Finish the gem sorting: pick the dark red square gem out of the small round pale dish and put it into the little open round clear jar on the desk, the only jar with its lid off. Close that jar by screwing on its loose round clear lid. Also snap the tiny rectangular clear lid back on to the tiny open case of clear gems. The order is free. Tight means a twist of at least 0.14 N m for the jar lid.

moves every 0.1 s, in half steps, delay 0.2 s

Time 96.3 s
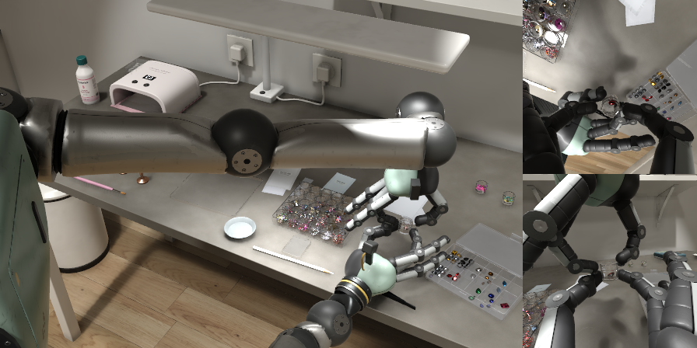C537 R560694459564483575576500435017t500482645i523579645m500517646r477579645e481675343 L561691459500600499599500490027t500523629i523397629m500479630r477398629e490624433

Lt500502500m500505500
Lt500502500m500501500
Lt500498498i500502502m500504497r500502502
Lt500494496i500506505m500508495r500505505
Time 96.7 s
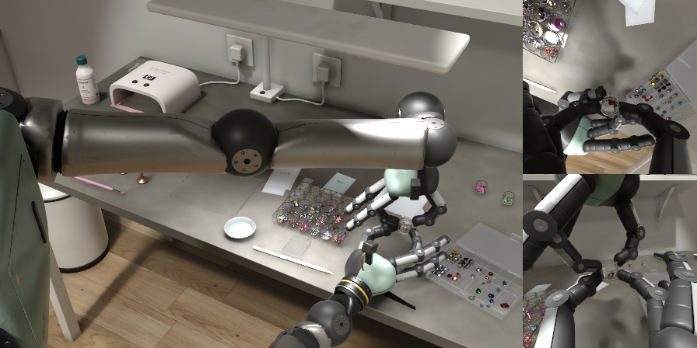C537 R560694459564483575576500435017t500482645i523579645m500517646r477579645e481675343 L561691459500600499599500490022t500523629i523397629m500482631r477398629e490624433

Lt500492496m500512494r500506505
Li500506505r500507505
Lt500493498i500506505m500512495r500506505
Lt500492498i500506505r500507505
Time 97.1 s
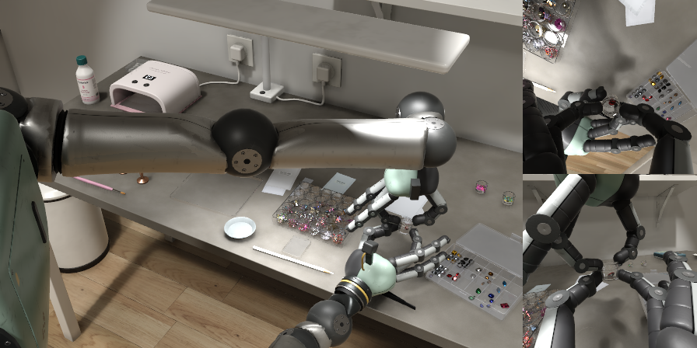C537 R560694459564483575576500435017t500482645i523579645m500517646r477579645e481675343 L561691459500600499599500490019t500521627i523402633m500484629r477402634e490624433

Li500507505m500513494r500507504
Lt500492497r500506504
Lr500506504
L494500498500512500500i500503502r500507504
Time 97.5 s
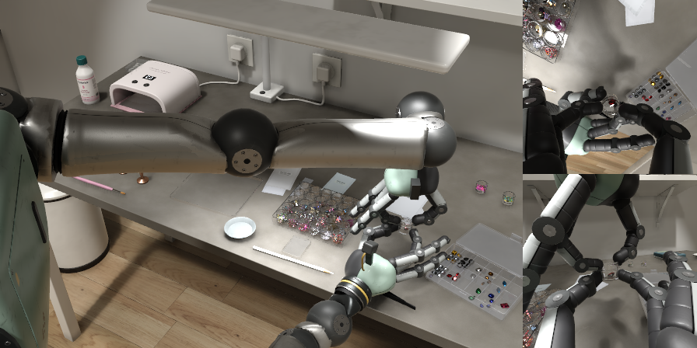C537 R560694459564483575576500435017t500482645i523579645m500517646r477579645e481675343 L561690459500600499599500490019t500520628i523410640m500484630r477412640e490624433

L494500498500534500500i500503502r500505503e498514501
L496500499500560500500
L496498499501582498500r500502501
L496498499501596498500
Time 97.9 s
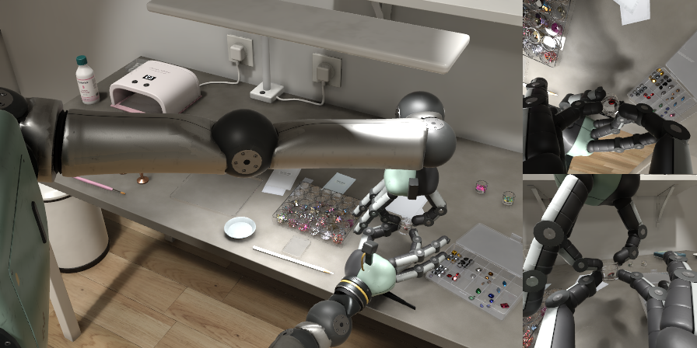C537 R560695459564483575576500435017t500482645i523579645m500517646r477579645e481676343 L561691459500600499594500466019t500520628i523413641m500484630r477417643e490625433

L496498499500600500500
L496500499500602500500e495520503
L496500499500602500500
L496500499500596500500
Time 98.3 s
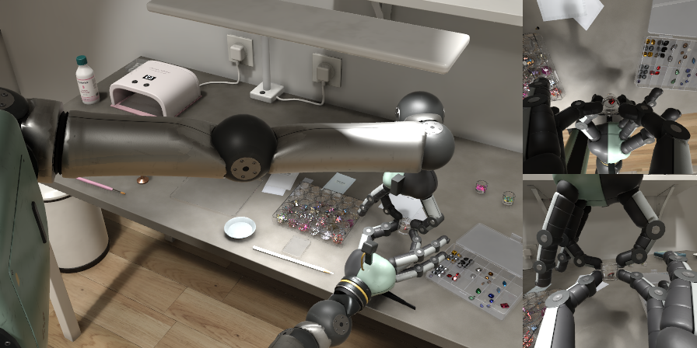C537 R560694459564483575576500435017t500482645i523579645m500517646r477579645e481675343 L562690459500600499555499417018t500520628i523414642m500484631r477419644e490627434

L496498499500588500500
L496500499502566499500
L496500499501532498500
L496500501500508500500
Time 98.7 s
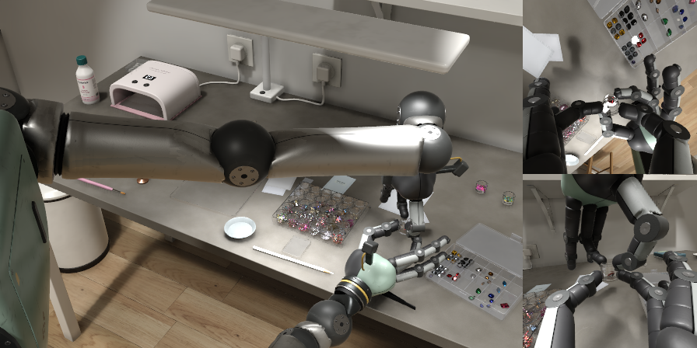C537 R560695459564483575576500435017t500482645i523579645m500517646r477579645e481675343 L562691459500600500486500401018t500520628i523414642m500484630r477419644e489630434

L494498500
hold
hold
L497500497500524500500e494518505
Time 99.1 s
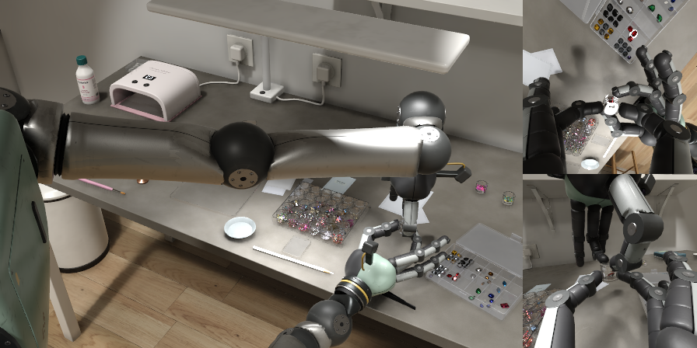C537 R560694459564483575576500435017t500482645i523579645m500517646r477579645e481675344 L562691459500600499482499402018t500520628i523414642m500484630r477419644e489630434

L497500497500554500500
L494500498502576501500
L494500498501584498500
L495500496501584498500
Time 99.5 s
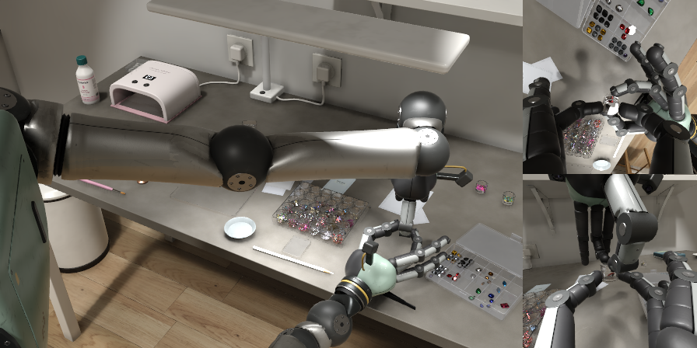C537 R561695459564483575576500435017t500482645i523579645m500517646r477579645e481675344 L562691459500600499457499410018t500520628i523414642m500484630r477419644e488634436

L495500496500574500500
L496500499500544500500
hold
hold
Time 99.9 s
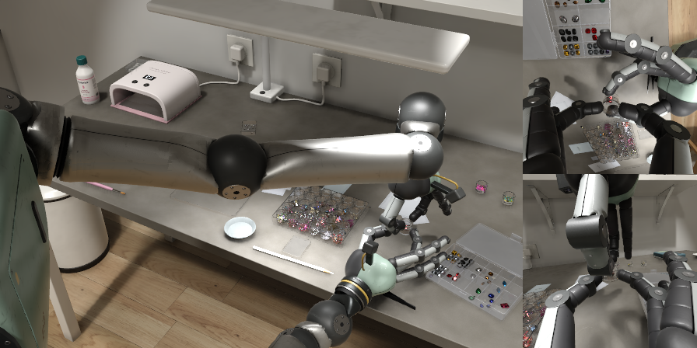C537 R561695459564483575576500435017t500482645i523579645m500517646r477579645e481675343 L562691459500600499414500449018t500520628i523414642m500484630r477419644e485639439

hold
L495498496502526501500
L495498496502554501500
L495500496501568498500
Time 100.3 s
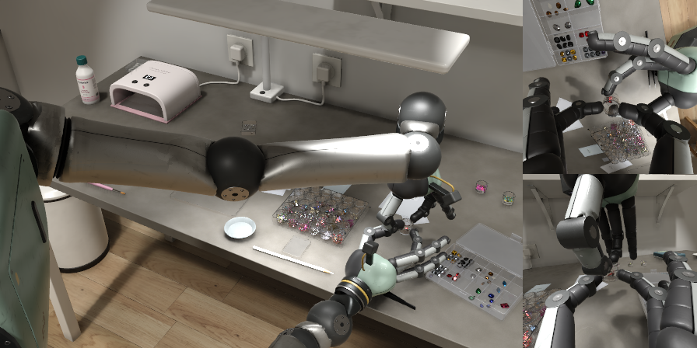C537 R561694459564483575576500435017t500482645i523579645m500517646r477579645e481675344 L562691458500600500410500457018t500520628i523414642m500484630r477419644e485640439

L495500496499570498500
L497500497500562500500
L497500497500550500500
L497500497500528500500
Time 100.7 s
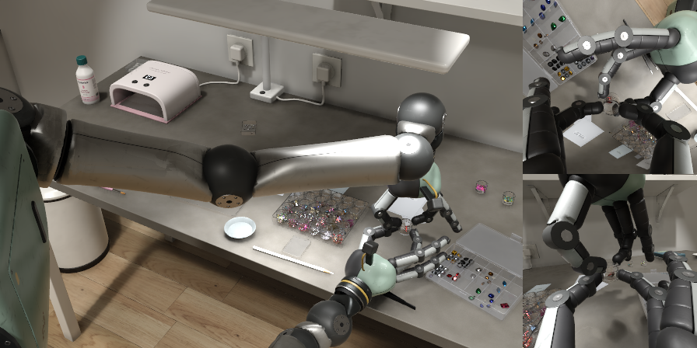C537 R560695459565483575576500435017t500482645i523579645m500517646r477579645e481675343 L562691458500600499400500500018t500520629i523414642m500484630r477419644e482647442

L497500497500510500500
hold
hold
Lt500496498m500507496
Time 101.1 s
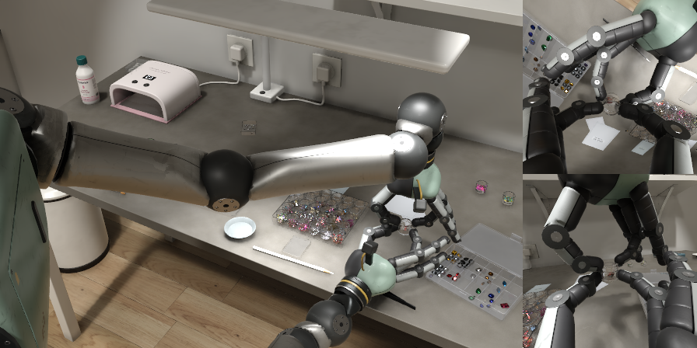C537 R560695459565483574575500434017t500481645i523579645m500517646r477579645e480675344 L562691458500600499402500517019t500521629i523414642m500484630r477419644e481648442

Lt500499500m500501500
Lt500501500m500499500
hold
Lt500501500m500499500
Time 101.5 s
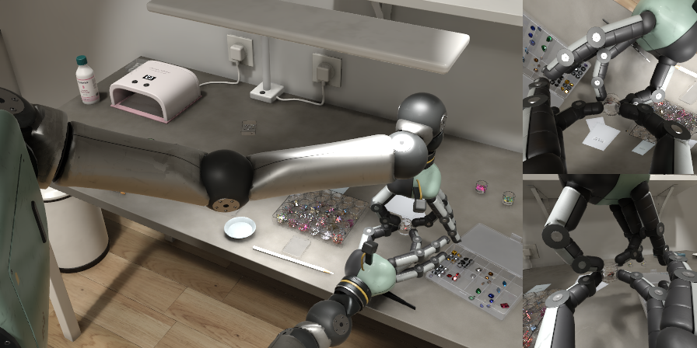C537 R560694459564483575576500435017t500481645i523579645m500517646r477579645e481675343 L562691458500600499402500518019t500521629i523414642m500484630r477419644e481648442

Lt500502500m500498500
Lt500505500i500499499m500494500r500499499
Lt500506501i500492494m500493500r500489493
Lt500504500i500491494m500495500r500484490
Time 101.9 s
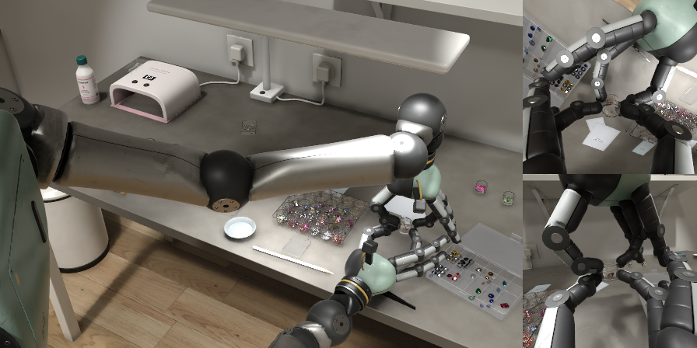C537 R560694459564483575576500435017t500481645i523579645m500517646r477579645e481675343 L562691458500600499402500518023t500523629i523414642m500482630r477419644e481648442

Lt500500501i500489492m500498500r500485490
Lt500498500i500490492r500489491
Li500495495r500493494
L498494499
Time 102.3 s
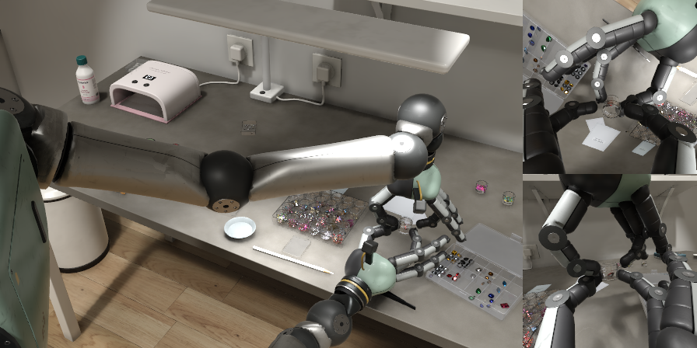C537 R560694459564483575576500435017t500481645i523579645m500517646r477579645e481675343 L562691458500600499402500517032t500526629i523404635m500477630r477403634e481648442

hold
Lr500498499
L497496497
L496496499501486498500
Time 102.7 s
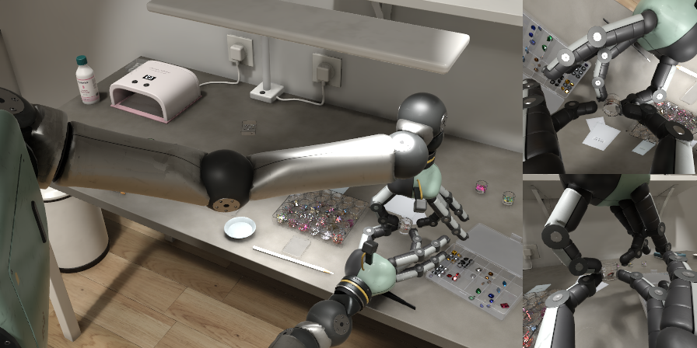C537 R560694459564483575576500435017t500481645i523579645m500517646r477579645e481675343 L562691458500600499402500517030t500525629i523404635m500477630r477398630e481648442

L496496501501460498500
L496496501500430500500r500499499e518466487
L498496499499406502500
L498496501500394500500
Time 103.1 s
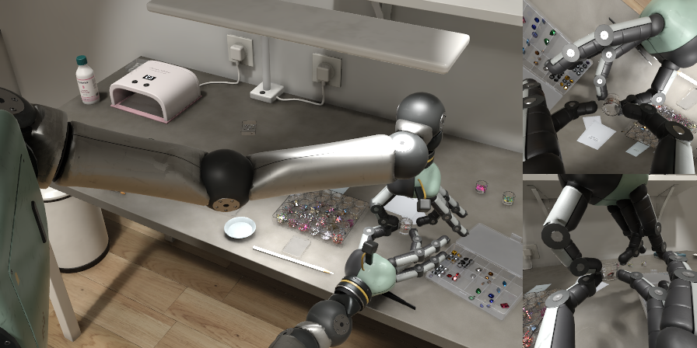C537 R560694459564483575576500435017t500481645i523579645m500517646r477579645e481675343 L562691458501600499401501488030t500525629i523404635m500477630r477399630e483645441

L496498499500388500500
R499496498 L494498500502386501500
L494498498499386502500
L494498498500398500500
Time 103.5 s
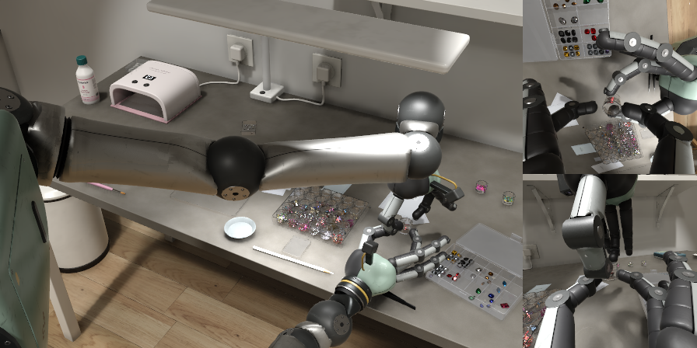C537 R560694459564483575576500435017t500481645i523579645m500517646r477579645e481675343 L562691459501600499442500419030t500525629i523404635m500477630r477399630e487635437

L493498496502418501500
Ri500499500m500477490r500499500 L492498498502442501500
L495498496500474500500
L497498497500494500500
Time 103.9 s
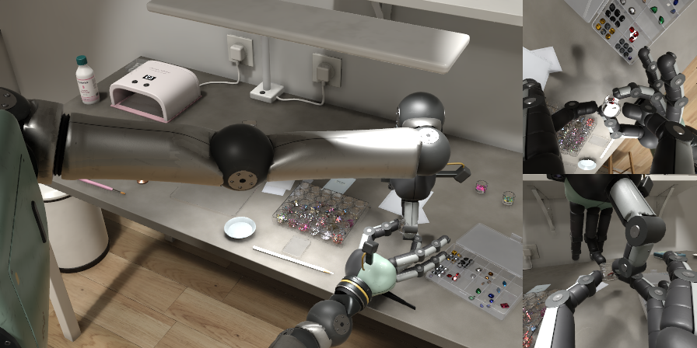C537 R560694459564483575576500435017t500481645i523579645m500517646r477579645e481675343 L562691459500600500497500400030t500525629i523404635m500477630r477399630e489630434

hold
L494496498
hold
hold
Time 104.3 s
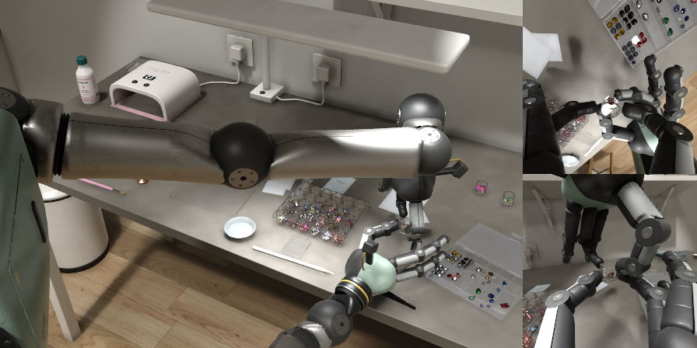C537 R561694459564483575576500435017t500482645i523577645m500517646r477577645e481675343 L562691459500600500504500400030t500525629i523404635m500477630r477399630e489630434

Lt500497500i500493494m500503500r500499499
Lt500495500m500505500
L496496499
Lt500496500m500505500
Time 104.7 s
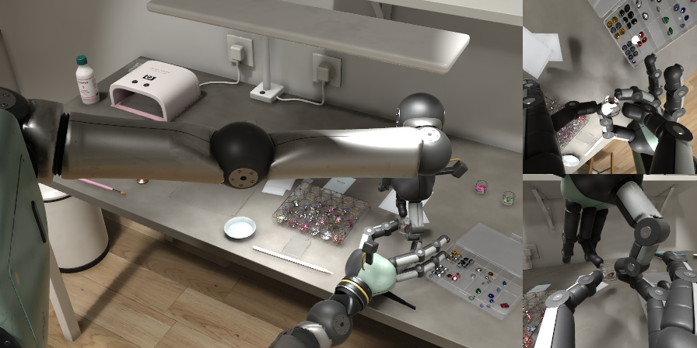C537 R560694459564483575576500435017t500482645i523577645m500517646r477577645e481675343 L562691459500600500504500400027t500523629i523401632m500479630r477399631e489630434

Lt500502500m500505500
Lt500499498i500500499m500505498r500499499
Lt500495496i500503502m500510494r500502502
L495496496t500490495i500506505m500513492r500505504
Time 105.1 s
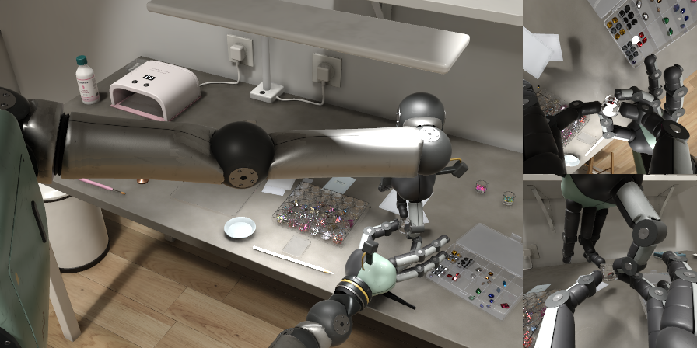C537 R560694459564483575576500435017t500482645i523577645m500517646r477577645e481675343 L562691459500600500504500400022t500522629i523399630m500483631r477399631e489630434

Lt500491496i500506505r500507506
Lt500490496i500505504m500513494r500507506
Li500504503r500507505
hold
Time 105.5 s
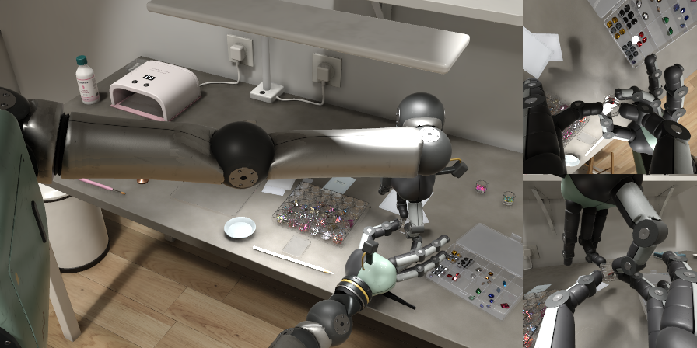C537 R560694459564483575576500435017t500482645i523577645m500517646r477577645e481675343 L562691459500600500504500400019t500520628i523408638m500484629r477406637e489630434

hold
hold
hold
hold
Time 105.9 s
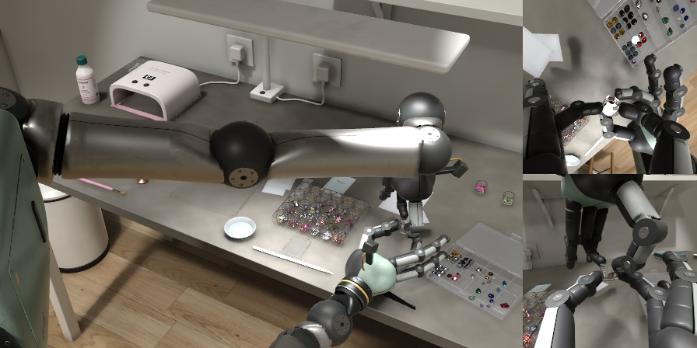C537 R560694459564483575576500435017t500482645i523577645m500517646r477577645e481675343 L562691459500600500504500400019t500520629i523410639m500484629r477414642e489630434

L497498497500508500500
L497498497500524500500
L494498498500534500500
L494498498500538500500i500501501r500497498
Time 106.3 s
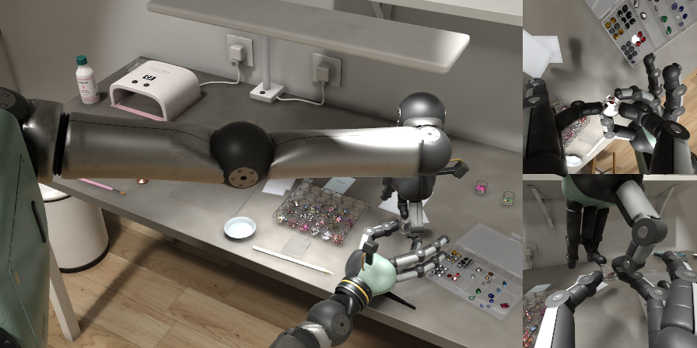C537 R561694459564483575576500435017t500482645i523577645m500517646r477577645e481675343 L562691459500600500492500400019t500520629i523410639m500484629r477414642e489630434

L495498496500536500500
L497498497500536500500
L497498497500538500500
L495498496501538498500
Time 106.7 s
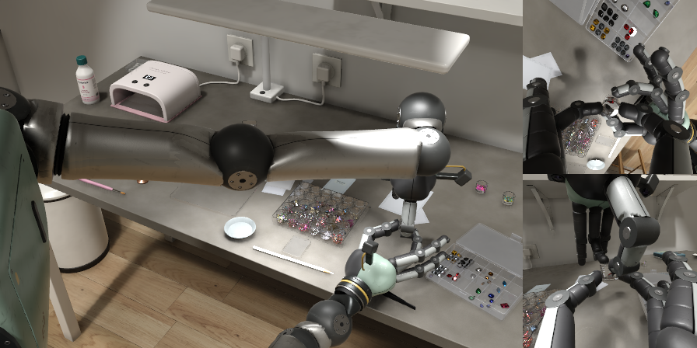C537 R561694459565483574576500434017t500481645i523577645m500517646r477577645e481675343 L562691459500600500466500406019t500520629i523411640m500484629r477414642e489632435

L495498496501538498500
L494498498500538500500
L496498501500530500500
L494498500
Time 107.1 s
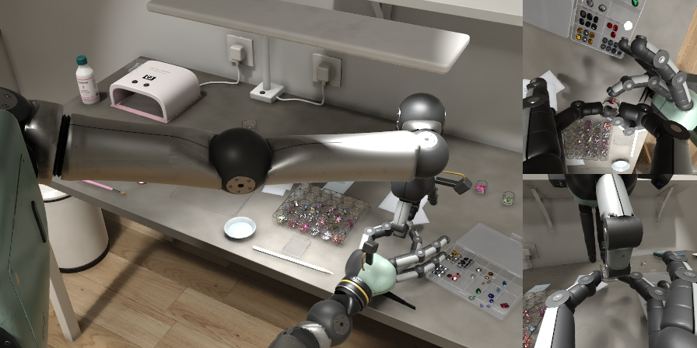C537 R561694459565483575576500435017t500481645i523577645m500516645r477577645e481675344 L562691459500600499441500419019t500520629i523411640m500484629r477414642e488634435

hold
hold
Rm500479491
L496500499500508500500
L496500499500524500500
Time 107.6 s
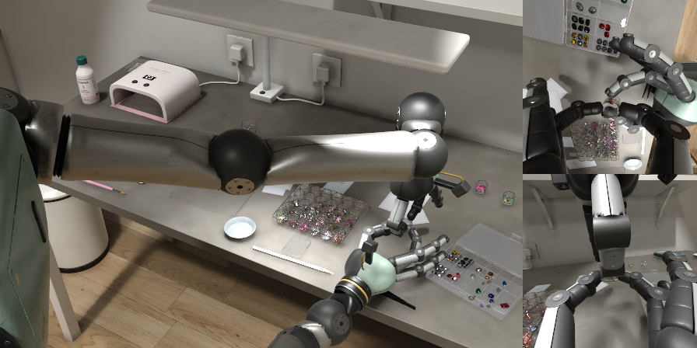C537 R560694459564483575576500435017t500481645i523577645m500516645r477577645e481675344 L562691459500600499439500421019t500521629i523411640m500484629r477414642e488634436

L494500498500534500500
L494500498502536501500
L494498500502536501500
L494498500500538500500
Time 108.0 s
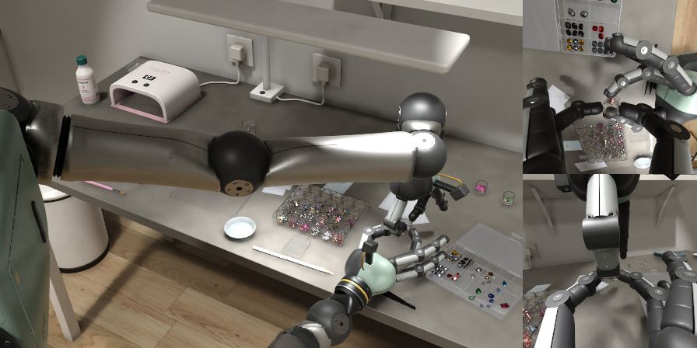C537 R560694459565483575576500435017t500481645i523577645m500516645r477578645e481675344 L562691458500600500423500436019t500521629i523411640m500484629r477414642e487636437

L494500500501538498500
L496500501501538498500
L496500501500538500500
L496500501500538500500
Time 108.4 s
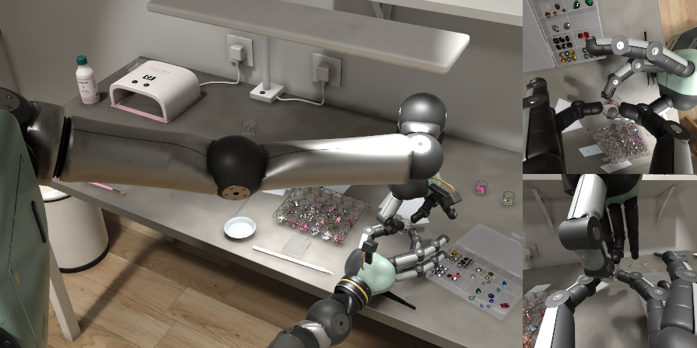C537 R560694459565483574575500434017t500481645i523577645m500515645r477578645e480675344 L562691458500600499409500460019t500521629i523411640m500484630r477413642e485640439

Rt500518492m500480492 L496500501502536499500t500490494m500512495
L496498501501536498500
Rt500517492m500481493 L496498501500538500500
L496500501500538500500
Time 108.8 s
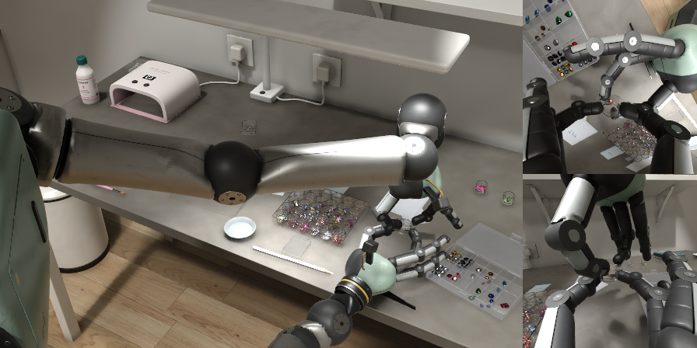C537 R561695459565483574576500434016t500481645i523577645m500515645r477578645e481675344 L562691457500600500401500483019t500521629i523411640m500484630r477413642e483644440

L496500501501530498500
Lt500491496m500514492
Rt500514494m500482493 L497500503
Rt500513494m500483493
